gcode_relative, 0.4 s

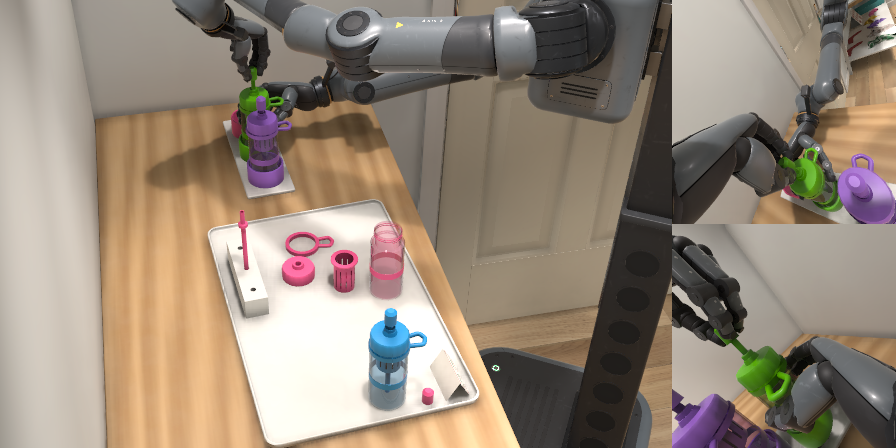R 669 39 88, 25 93 -26, 97 -26 0, 50, tips 17 12 124, 26 78 125, 6 79 125, -14 43 56. L 669 43 202, -2 -3 -100, 21 98 -4, 8, tips 17 -33 123, 25 -59 124, 6 -56 124, -14 -43 56. Camera -85 1511 1183, 28 -72 -64, -93 -37 0

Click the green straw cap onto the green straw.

T1 G91 G1 X0.0 Y0.0 Z0.0 A0.0 B0.0 C0.0 S35.2
T1 M100 (index) 0.0 0.1 0.2
T1 M100 (middle) -1.0 0.3 0.1
T2 G91 G1 X0.5 Y-0.3 Z-8.6 A0.0 B0.0 C0.0 S0.0
